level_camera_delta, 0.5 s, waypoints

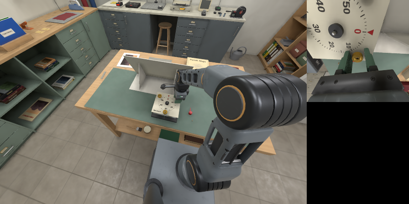R 154 532 387, 0 100 0, 1 0 100, 34. Camera 630, 0 83 56, 100 0 0

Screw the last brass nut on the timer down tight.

R500500500500453499487
